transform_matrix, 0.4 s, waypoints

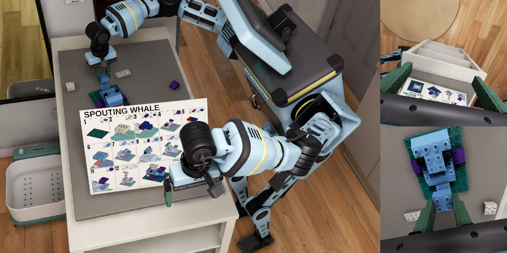R 609 -403 118, -1 -1 -100, 99 12 -1, 30. L 584 396 380, 0 0 -100, 100 -10 0, 110. Base. Camera 872 918 1296, -30 -60 -74, -92 39 6
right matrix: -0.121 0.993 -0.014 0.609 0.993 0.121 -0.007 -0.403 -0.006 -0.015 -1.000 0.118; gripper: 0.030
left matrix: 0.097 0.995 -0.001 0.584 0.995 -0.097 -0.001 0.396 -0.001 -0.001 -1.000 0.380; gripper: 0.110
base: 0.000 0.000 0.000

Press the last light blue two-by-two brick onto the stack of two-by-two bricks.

right matrix: -0.122 0.992 -0.012 0.609 0.992 0.122 -0.009 -0.405 -0.007 -0.013 -1.000 0.105; gripper: 0.000
left matrix: 0.097 0.995 -0.004 0.583 0.995 -0.097 -0.007 0.396 -0.008 -0.003 -1.000 0.380
